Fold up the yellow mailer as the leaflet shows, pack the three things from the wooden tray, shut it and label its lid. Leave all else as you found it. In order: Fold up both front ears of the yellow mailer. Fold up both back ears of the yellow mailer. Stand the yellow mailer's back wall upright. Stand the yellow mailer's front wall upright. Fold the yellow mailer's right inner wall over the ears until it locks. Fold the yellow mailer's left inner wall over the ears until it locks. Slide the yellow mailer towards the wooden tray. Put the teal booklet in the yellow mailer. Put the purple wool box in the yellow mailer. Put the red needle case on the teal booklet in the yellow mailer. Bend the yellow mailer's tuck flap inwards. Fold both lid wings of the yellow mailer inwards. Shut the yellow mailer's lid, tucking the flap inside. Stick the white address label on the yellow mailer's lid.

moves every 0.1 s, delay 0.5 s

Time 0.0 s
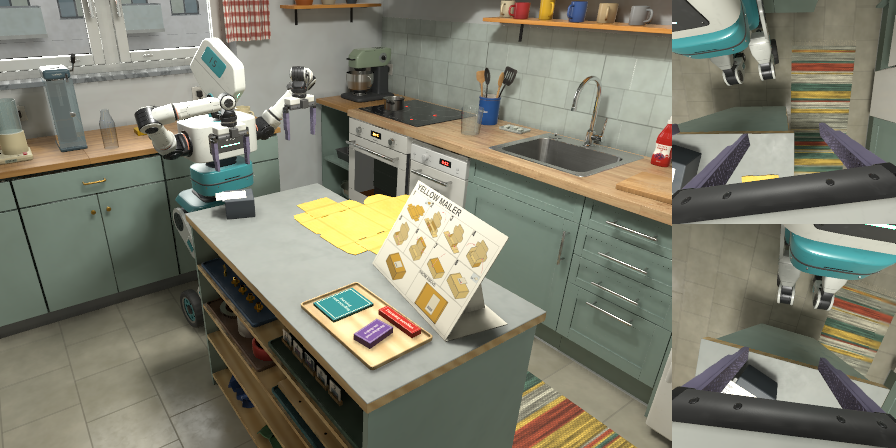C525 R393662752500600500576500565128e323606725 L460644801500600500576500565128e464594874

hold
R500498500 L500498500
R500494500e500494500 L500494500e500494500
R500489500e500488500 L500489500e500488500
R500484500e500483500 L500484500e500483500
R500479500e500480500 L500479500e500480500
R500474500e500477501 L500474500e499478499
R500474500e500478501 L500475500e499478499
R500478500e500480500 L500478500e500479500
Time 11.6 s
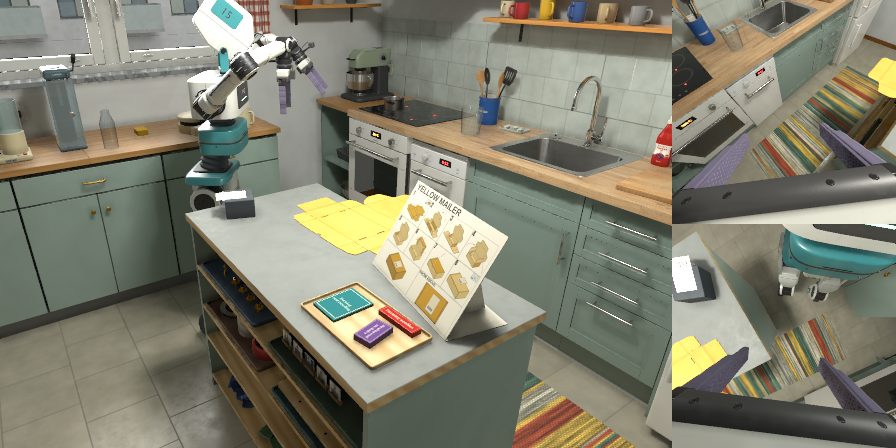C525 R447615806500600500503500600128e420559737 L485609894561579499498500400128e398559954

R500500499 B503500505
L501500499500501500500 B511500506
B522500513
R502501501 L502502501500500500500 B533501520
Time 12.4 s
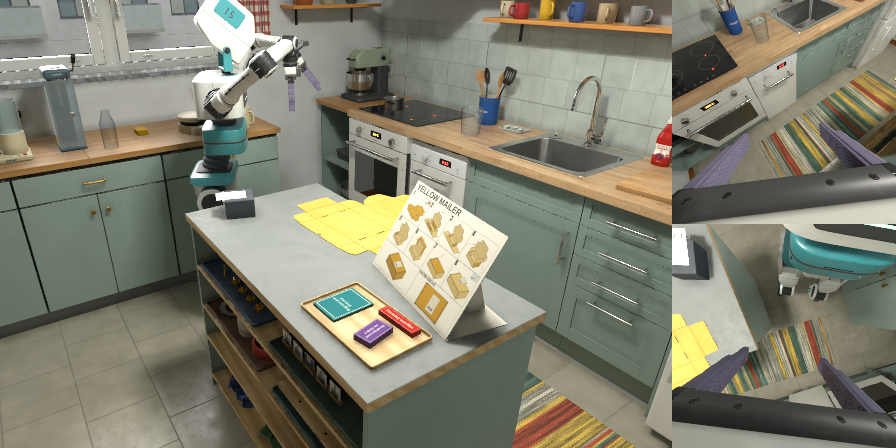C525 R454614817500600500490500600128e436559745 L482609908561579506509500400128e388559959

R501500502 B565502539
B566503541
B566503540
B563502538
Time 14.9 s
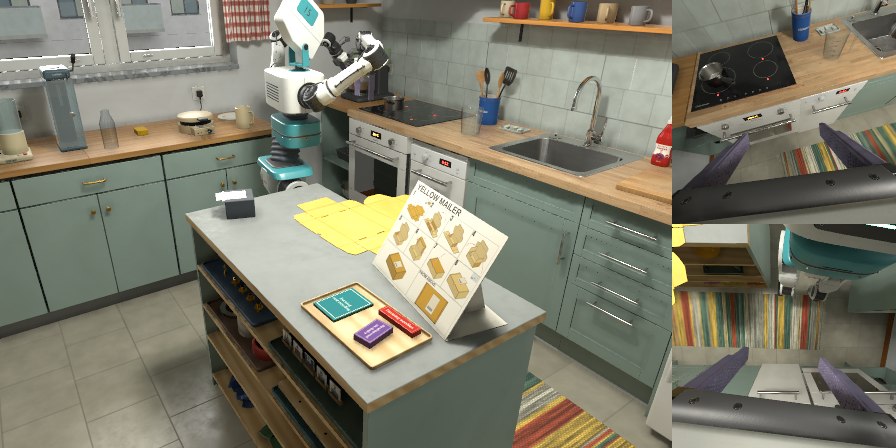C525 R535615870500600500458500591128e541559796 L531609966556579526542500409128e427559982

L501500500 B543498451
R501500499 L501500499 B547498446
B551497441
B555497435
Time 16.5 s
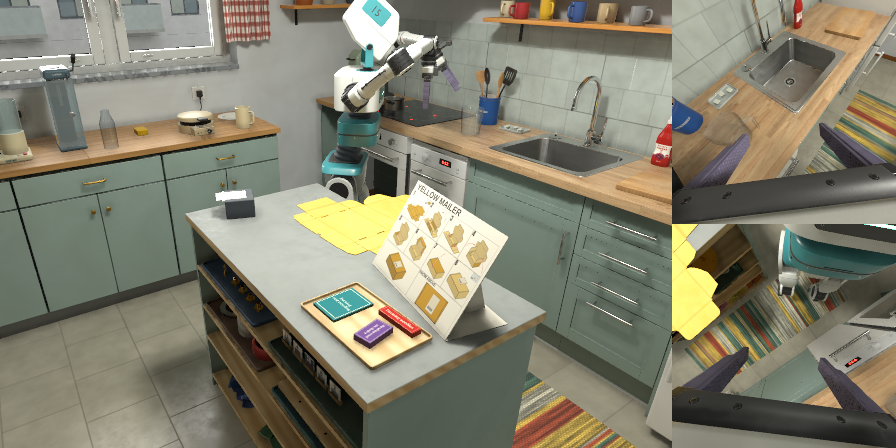C525 R605615815500600500526500596128e562559752 L664610891559579484474500404128e601558967

B568495421
B566495424
B563496427
B560496431
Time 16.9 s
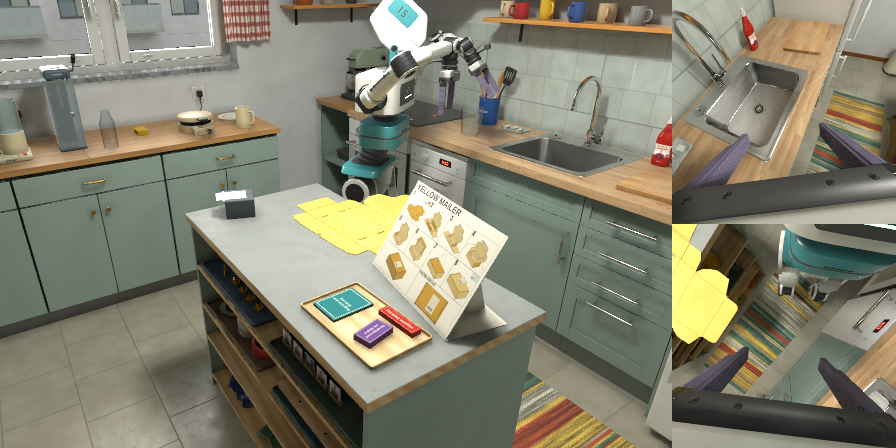C525 R619615785500600500550500587128e562559734 L695610843553579470450500413128e653558933

B556496435
B552497439
B548498444
B543498450
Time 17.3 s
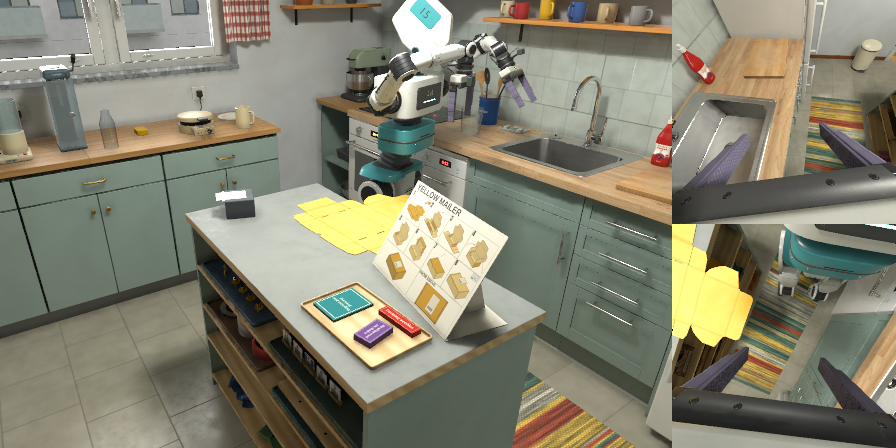C525 R625615754500600500569500572128e557559719 L712610792545579458431500428128e693558891

L500500502 B538498456
B533499462
R500499501 B528500468
B522500474
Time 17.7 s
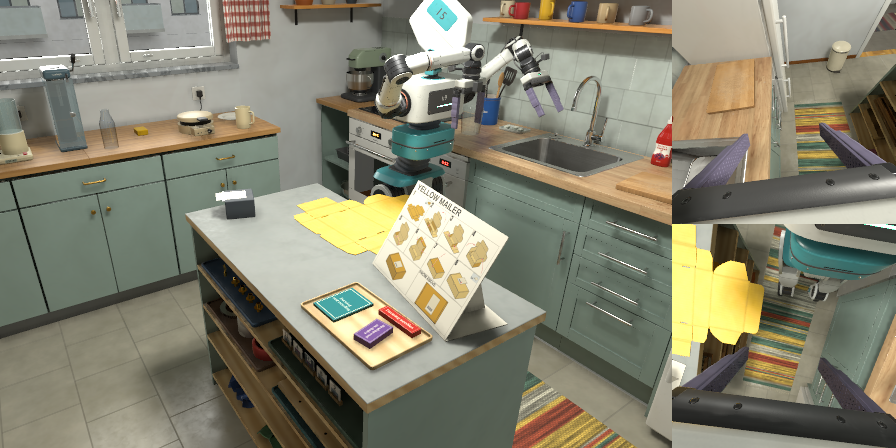C525 R624615728500600500582500558128e551559708 L717610749536579450418500442128e716558851

B517500481
L500499501 B511500488
R500500501 B505500494
B501500495
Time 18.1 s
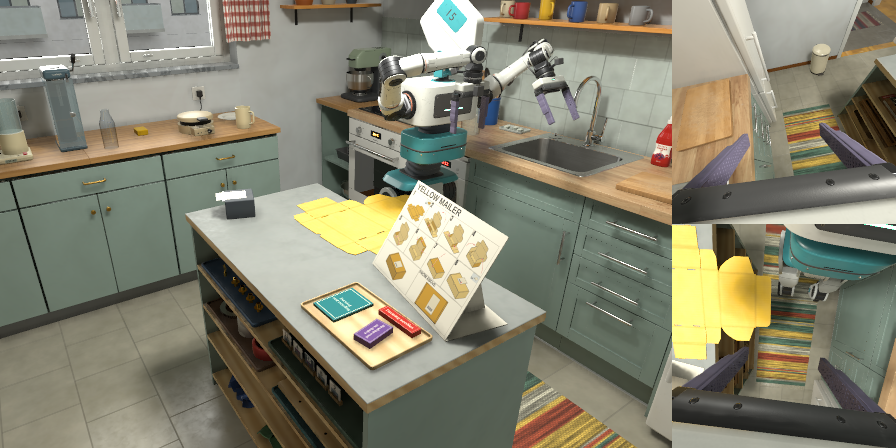C525 R620615712500600500588500547128e546559701 L715610721529579446412500453128e727558824

L500499502 B501500491
B503500483
B505500475
L499501498 B506500467
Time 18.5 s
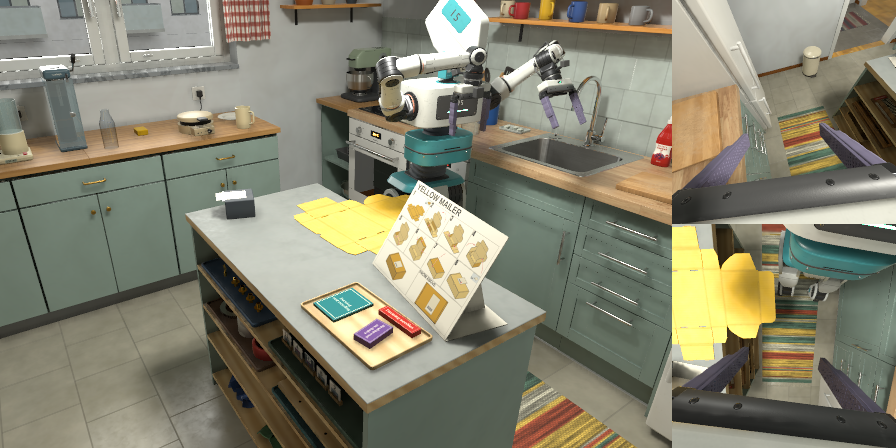C525 R619615705500600500591500542128e545559699 L714610709526579444409500458128e730559814

B507499460
R499500500 B508499453
B509500447
B510500441
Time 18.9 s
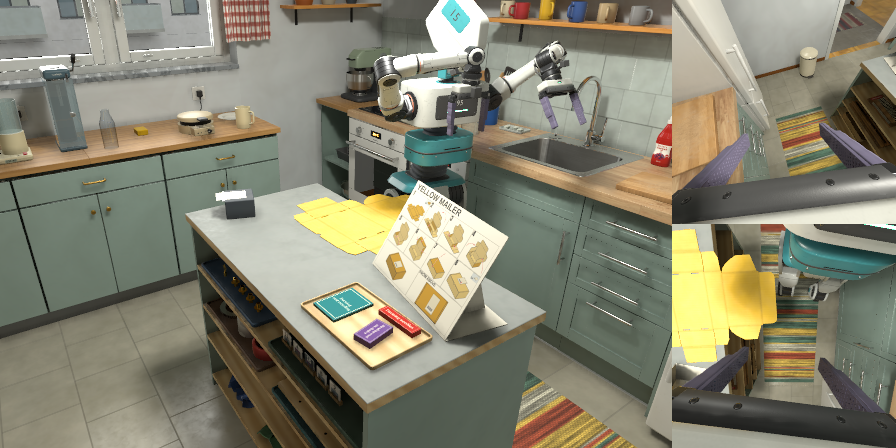C525 R616615705500600500592500539128e541559701 L711609705524579443408500461128e731559808

B511499436
B512499431
L499500499 B513499427
R499500500 B513499423
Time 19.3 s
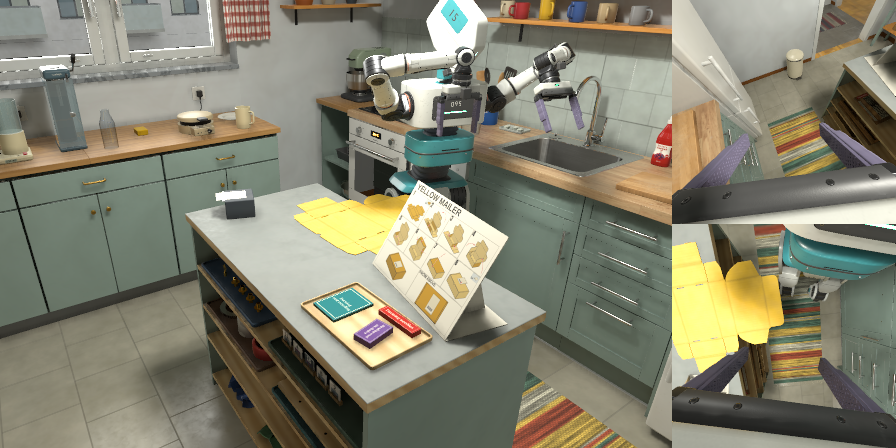C525 R605615701500600500596500527128e529559708 L699609689516579441404500474128e733558787

L499500500 B513499421
B514499419
B514499418
B514499417
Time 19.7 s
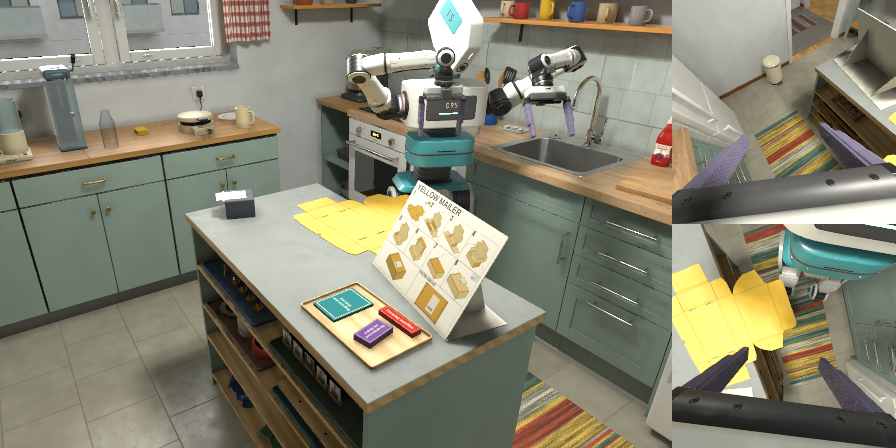C525 R587615699500600500600500507128e514559721 L677609669504579439400500493128e729558756

B514499417
B514499419
B514499421
B513499423
